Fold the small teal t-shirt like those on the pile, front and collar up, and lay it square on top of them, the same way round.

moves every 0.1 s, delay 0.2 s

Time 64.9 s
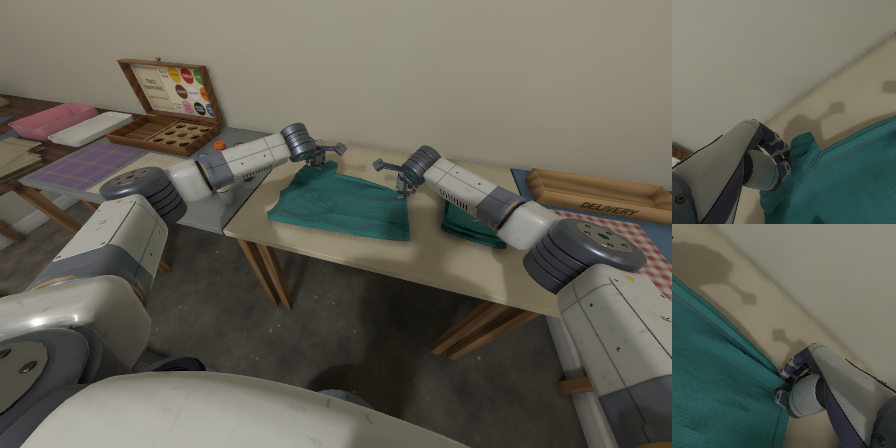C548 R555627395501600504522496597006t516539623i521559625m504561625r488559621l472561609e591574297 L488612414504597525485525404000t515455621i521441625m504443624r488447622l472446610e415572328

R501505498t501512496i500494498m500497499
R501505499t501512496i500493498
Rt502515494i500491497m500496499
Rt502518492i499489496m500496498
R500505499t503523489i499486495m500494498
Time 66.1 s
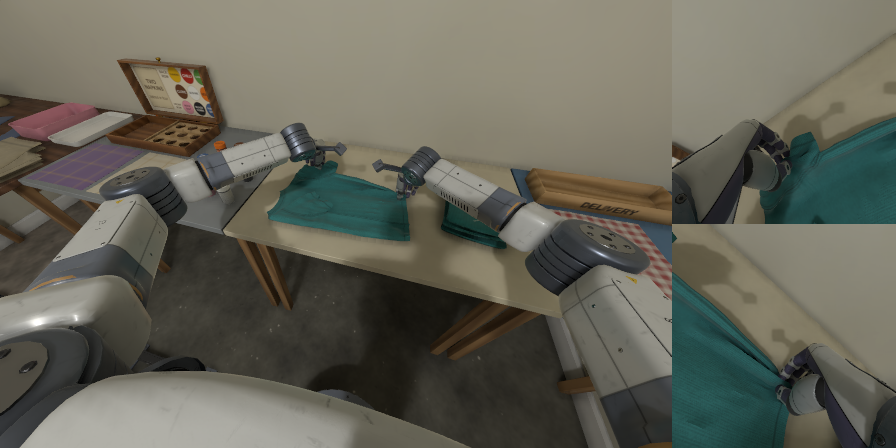C548 R555627394501600504522496597000t516544622i520559625m504558624r488554621l472556609e591574296 L488612414504597525485525404000t515455621i521441625m504443624r488447622l472446610e415572328

R501505499
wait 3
R501504499 L500500499501500500500
R501503499501500500500 L500499498
R501501498502500499500 L499498497502500500500
R500500498502500499500 L499498496502500500500
R500499499503500499500t503525487 L499498495503500499500
R500497499504500499500m500493497r500499500 L499498495503501499500
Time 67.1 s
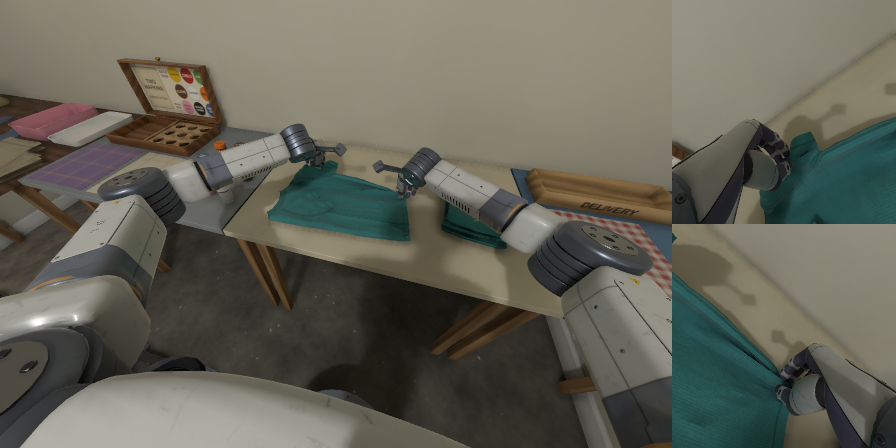C549 R555627394501600506522494597000t516544622i520559625m504558624r488554621l472556609e592574295 L488611413504596526485526405000t515455621i521441625m504443624r488447622l472446610e414572328

R500496499504500499500l500499500 L498498494503501499500m500508497
R499495499504499499500 L499497493503500500500
R499496499504499499500 L498498493504500500500
R499496498505500499500 L499498493504500499500r500501500
R500496498505500499500i500481492 L498499492504501499500t503477488
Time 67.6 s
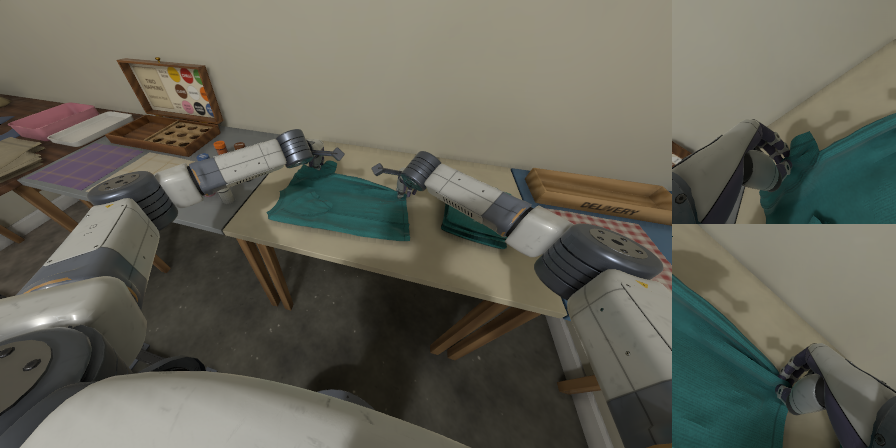C549 R554626393503599512521488597000t516545622i520559625m504558624r488553621l472555609e595575294 L487610410505595531484532406000t515455621i521441625m503444625r488447622l472446610e411573326

R499495498506499499500 L498499491504500499500
R499496498506499499500m501492497 L498500491504500499500
R499497497506500498500 L498500491504501499500i498520492
R500497497507500498500 L497501490505501499500
R499497497508500498500i496482493m500492497r500499500 L497501490506501499500t504477488
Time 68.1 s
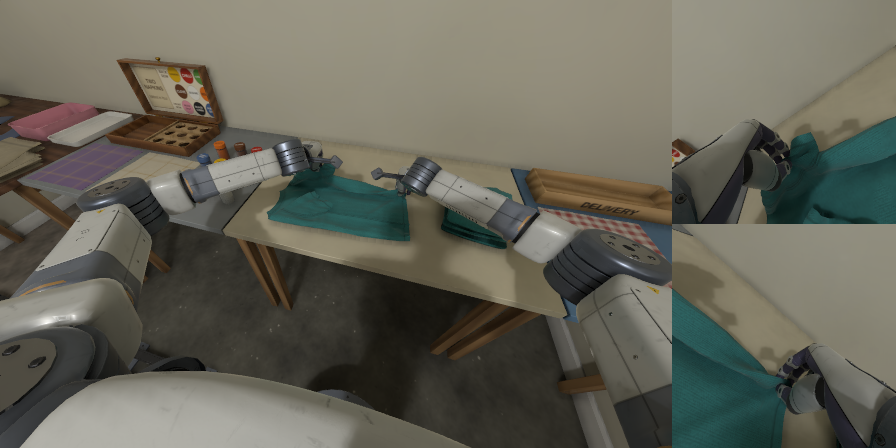C549 R554623393504598521520478596000t516546621i524558625m504557624r488553621l472555609e598575292 L486609406507592538485539409000t515454621i521441625m503444625r488448622l472446610e407574323

R499497496509500498500 L498502489506501499500i501521492
R499497495509500498500l500499500e507505494 L498503489506502499500m502508496l500501500
R499497495509500499500t504524487i498481492e507504494 L497504488506502499500r500501500
R498497495509500499500e506505494 L497504488506502499500t504476487
R499498495509500498500e505507494 L497504489506501499500m500509496
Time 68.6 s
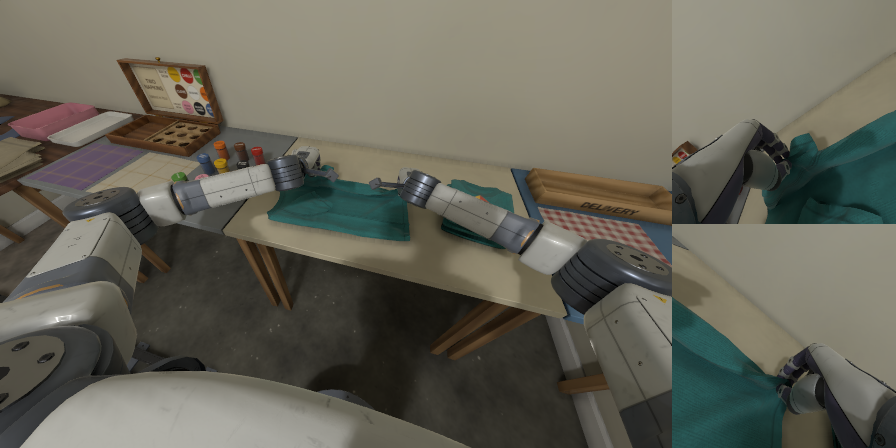C549 R554622391508593535519464591000t515546621i522558626m504557624r488552621l472555609e601578289 L485609401509588547484548414000t515454621i520441626m503444625r488448622l472446610e402577319

R499499494509500498500e505508494 L498505489506501499500
R499500495509500498500 L498505490506501499500
R498501495509500498500 L498504491506502499500i499521491
R499501496508500498500 L498505492505502499500
R499501495507500499500 L498506493504501499500e494502494
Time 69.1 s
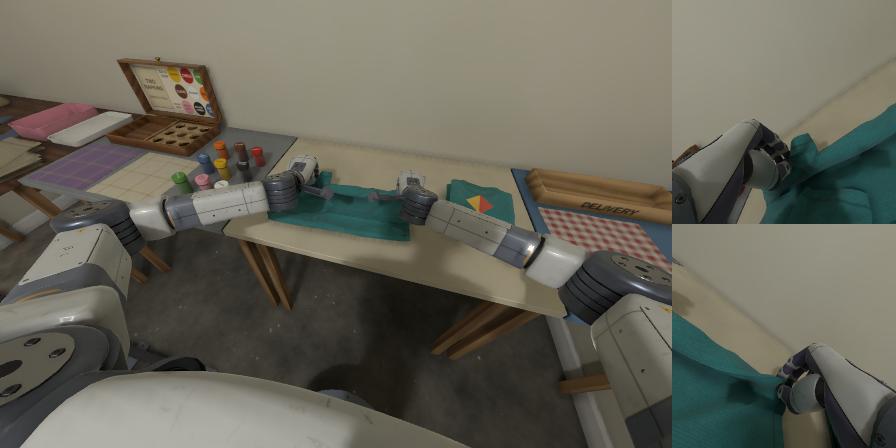C549 R553620389511586549518450585000t515546621i523558626m504557625r488552621l472554609e604581286 L484611396512582556482557420000t515454621i521441626m503444625r488449622l472447610e397580315

R500501496507500499500 L499506493504501498500
R499502496507500499500 L499506493504501499500
R499502496507500498500 L499507493504501499500
R498502496506500498500 L499506495504501499500
R499503496505500499500 L499506495504501499500
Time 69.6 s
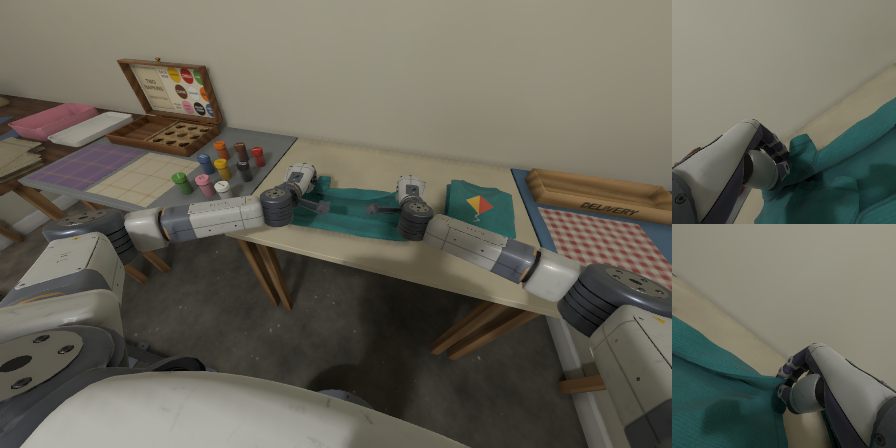C549 R553621387513579560516438577000t515546621i523558626m504557625r488552621l472554609e604586284 L483614392515577562482564425000t514454621i518441626m503444625r488449622l472447610e394583312

R499502497505500499500 L499505496504501499500
R500502497505500499500 L499505496
R499502497504500499500 L499505497502500500500
R500502498504500499500 L499504498502500500500
R500501498503500499500 L500504498502501499500
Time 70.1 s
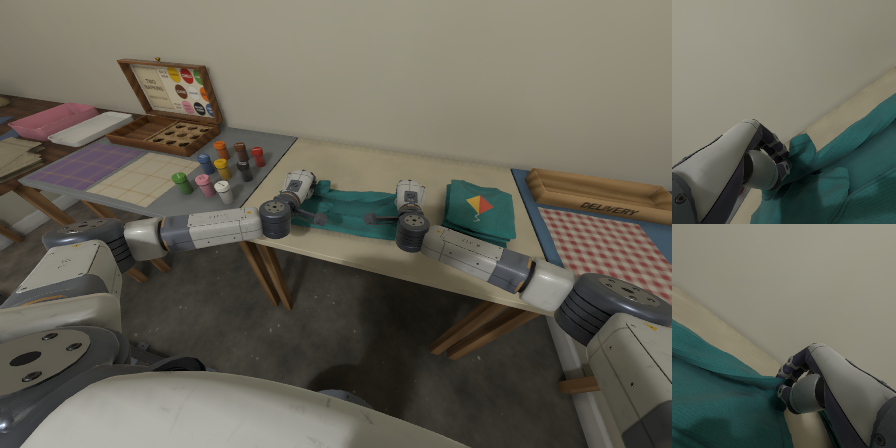C549 R552621386515572568515431571000t515546621i523558626m504557625r488552621l472554609e604590282 L483617390517573566482569430000t514454621i518441626m503444625r488449622l472447610e393585309

R500501499502500500500
L500501499501500500500
hold
R500500500 L500500500
hold
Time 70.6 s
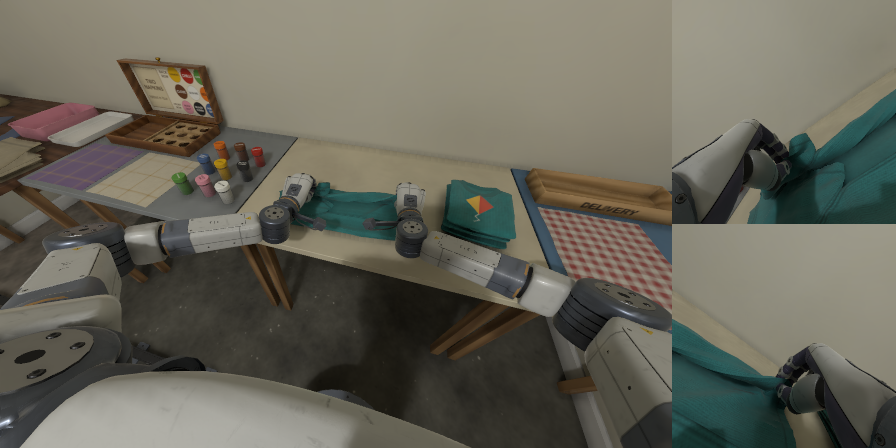C549 R552622385515569571514428567000t515546621i523558626m504557625r488552621l472554609e604591281 L482618389518571568482571432000t514454621i518441626m503444625r488449622l472447610e393586308

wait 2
R500500499 L500500499
R499500498
R499500496 L499501498
R498500495e502498500 L499501497
R498500494 L499501496501500500500
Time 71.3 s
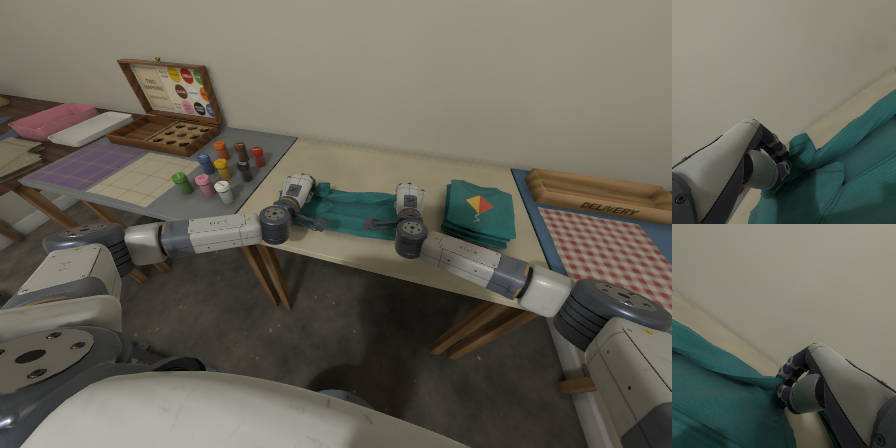C549 R552622385515569571514428568000t515546621i523558626m504557625r488552621l472554609e604592281 L482618389518571568482571432000t514454621i518441626m503444625r488449622l472447610e393587308

R498500494 L500501496
R498501494 L500501496
R498501495501499500500 L500501497501500499500
R498501496 L499501497
R498500497
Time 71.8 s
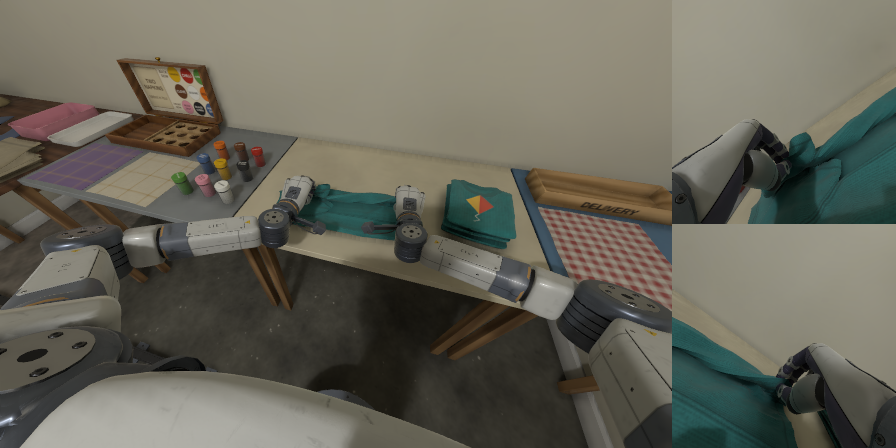C549 R551621382515569571514428567000t515546621i523558626m504557625r488552621l472554609e605591280 L482618387518570569482571432000t514454621i518441626m503444625r488449622l472447610e392587307

R499500498 L500500499
hold
hold
hold
hold
hold
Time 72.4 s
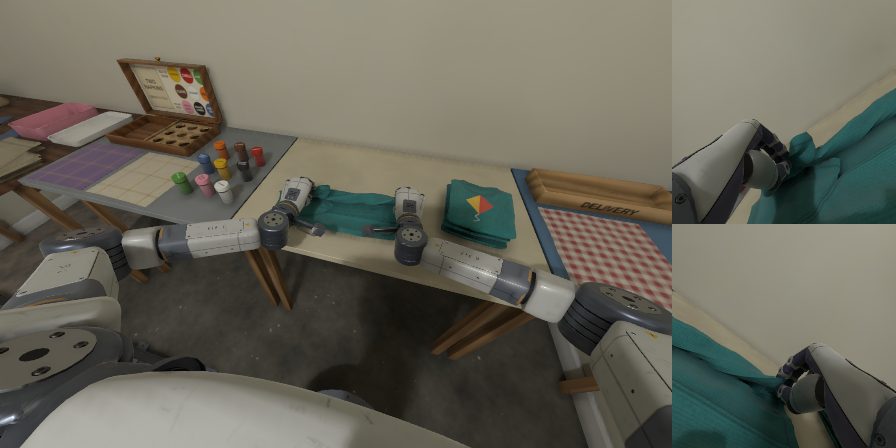C549 R551622381514568572514427567000t515546621i523558626m504557625r488552621l472554609e606592279 L482619386519569570482572433000t514454621i518441626m503444625r488449622l472447610e392587307

hold
R500499500499500500500t503523488 L500500500499500500500t505477488
R500498500498500500500t502513494i497487495m500495498r500502500l500502500 L500499500498500501500t503487494i502515494m501505497r500497500l500498500
R500497500497500500500t500498501i498496499m500500499r500506500l500506500 L500498500498500501500t502502501i502505498m501500499r500493500l500495500
R500497500497500500500t500486503i498503500m500505501r500508500l500509500 L500498499498500501500t501513503i502498499m501494500r500493499l500491500
R500498500497500501500t500485503i499504500m500506501r500508500 L500499499497500501500t500515503i501497499m501494500r500492500
R500498500497500501500t500485502i500505500m500506501r500506500l501506500 L500499500t500515502i501494500m500494501r500493500l500494500
R500498500497500501500t500493501i500504500m500504500r500505500l501505500 L500499500498500500500t500507501m500496501r500494500l500494500
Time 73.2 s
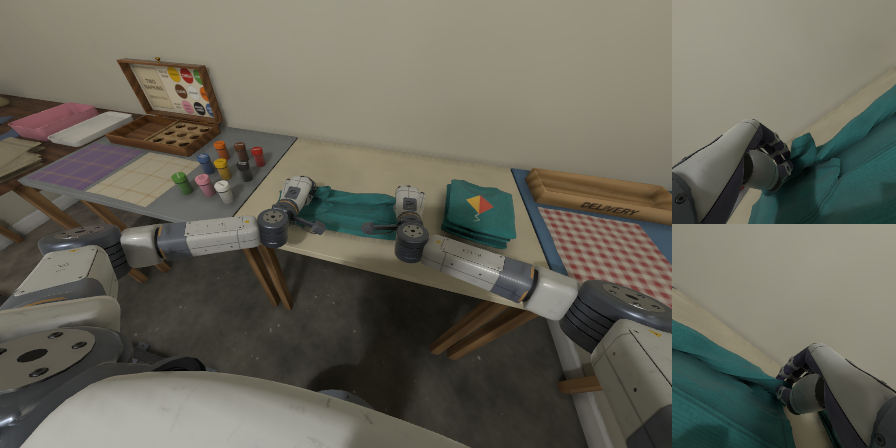C549 R550621381514571569514429570002t515541623i521558626m504558625r488557621l472560609e606591280 L482618386518571568482570431002t515459623i521442625m504442625r488443621l472442610e392586307

R500498500497500500500t500496500i500504500m500504500r500505500l500505500 L500499500497500500500t500505500i500495500m500495500r500494500l500493500
R500498499497500500500t500498500i500504500m500503500r500504500l500504500 L500498500497500501500
R500498499497500501500t500497500i500504500m500504500r500504500l500504500 L500498500498500501500t500504500i500495501m500495500r500495500l500495500
R500498500497500501500t500497500i500504500m500504500r500504500l500504500 L499499499498500501500i500497500
R500498500497500500500t500496500i500504500m500504500r500504500l500504500 L499499499497500501500t500504500i500496500m500496500r500495500l500495500
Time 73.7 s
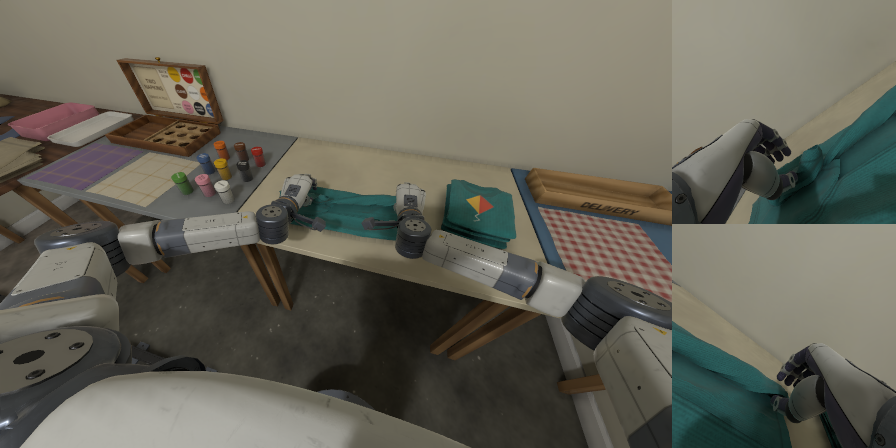C549 R550620380514575565514433573023t515528625i521566626m504566626r488566621l472568609e607589280 L482618386517575564481566428024t515473624i521434625m504434625r488434621l472431610e392585308

R499498500496501501500t500496500i500504500m500504500r500504500l500504500 L499498500495500501500t500503500m500497500
R499498499494501501500t500496500i500504500m500504500r500504500l500504500 L500498500494500501500t500505500i500495500m500496500r500495500l500495500e501491505
R500498499493500501500t500496500i500504500m500503500r500504500l500504500 L500498499494500501500m500497500r500497500
R500498500493500502500t500496500i500504500m500504500r500504500l500504500e501490504 L500498499494500502500t500505500i500495500m500495500r500496500l500496500
R500498500493500502500t500496500i500503500r500503500l500503500 L500498499494500502500
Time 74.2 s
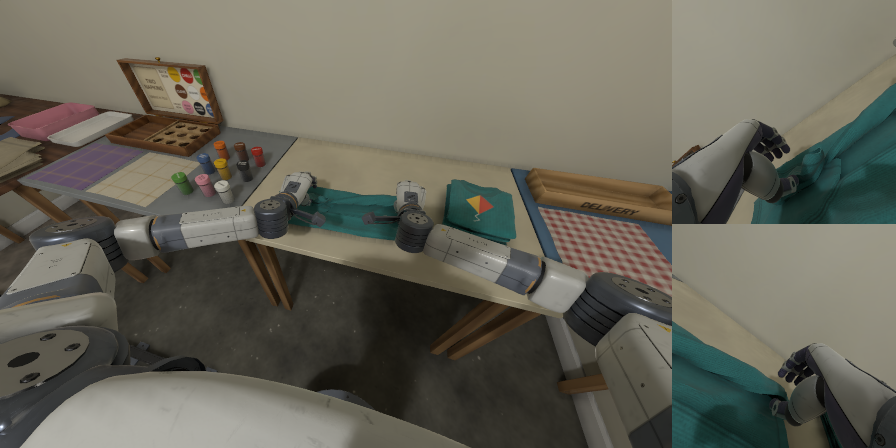C549 R550619380513579560516439578035t515522625i521572626m504572626r488573621l473575609e607587281 L482617386516579559480561423035t515478624i521428625m504428625r488427621l472425610e391582309

R500499499493500501500t501496500i500504500m500504500r500504500l500503500 L500499499493500502500t500505500i500496500m500496500r500496500l500496500
R500498499493500501500t501496500m500504500l500503500 L500499499493500502500t500503500m500497500r500497500
R499498499493500502500t500496500i500504500m500504500r500504500l500504500 L500498499494500502500t500505500i500496500m500496500r500495500l500496500
R499498500493500502500t500496500i500504500m500504500r500504500l500504500 L500498499494500501500t500503500
R500498500493500501500t500495500i500504500m500504500r500504500l500504500 L500498499494500501500t500505500i500495500m500496500r500495500l500495499
